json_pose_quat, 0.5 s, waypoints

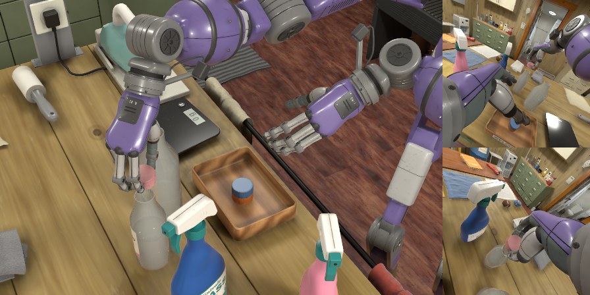R 706 -348 220, -1 1 -100, 98 18 0, 35, tips 15 22 124, 24 72 125, 6 72 125, -10 42 56. L 471 -224 232, 14 -81 -57, -98 -18 0, 87, tips 15 4 125, 21 -98 125, 4 -98 125, -12 -99 122. Camera 1203 179 917, -60 -44 -67, -58 81 -2
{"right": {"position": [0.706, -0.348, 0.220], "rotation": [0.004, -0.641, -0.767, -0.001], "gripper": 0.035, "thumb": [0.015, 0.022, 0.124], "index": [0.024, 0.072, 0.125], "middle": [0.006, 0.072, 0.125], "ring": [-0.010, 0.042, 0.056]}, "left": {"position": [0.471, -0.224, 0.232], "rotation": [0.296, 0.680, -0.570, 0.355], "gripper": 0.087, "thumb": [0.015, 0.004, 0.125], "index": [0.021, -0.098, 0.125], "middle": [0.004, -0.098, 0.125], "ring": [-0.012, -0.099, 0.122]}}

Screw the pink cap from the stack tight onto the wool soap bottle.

{"right": {"position": [0.707, -0.349, 0.218], "rotation": [0.000, -0.642, -0.766, -0.001], "gripper": 0.021, "thumb": [0.018, 0.047, 0.117], "index": [0.022, 0.058, 0.122], "middle": [0.006, 0.060, 0.121]}, "left": {"position": [0.471, -0.225, 0.232], "gripper": 0.088, "middle": [0.004, -0.099, 0.125]}}
